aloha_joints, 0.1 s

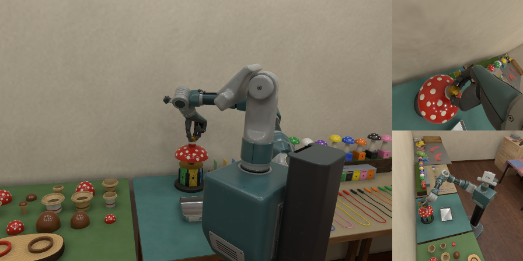R joints 126 42 -121 84 82 -104 114, 587 -322 237, 0 0 -100, 11 -99 0, 22, tips 15 25 124, 24 63 126, 6 61 125, -10 40 64, -21 39 58. Torso joints 593. Base. Camera -315 581 653, 67 -68 -29, -70 -71 5
[2.192, 0.734, -2.116, 1.460, 1.438, -1.815, 1.987, 0.23, 0.015, 0.025, 0.124, 0.024, 0.063, 0.126, 0.006, 0.061, 0.125, -0.010, 0.040, 0.064, -0.021, 0.039, 0.058, 0.593, 0.000, 0.000, 0.000]

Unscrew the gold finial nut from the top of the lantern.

[2.238, 0.894, -2.085, 1.643, 1.322, -1.580, 1.575, 0.07, 0.016, 0.038, 0.120, 0.022, 0.052, 0.122, 0.006, 0.054, 0.122, -0.010, 0.040, 0.061, -0.020, 0.039, 0.055, 0.593, 0.000, 0.000, 0.001]
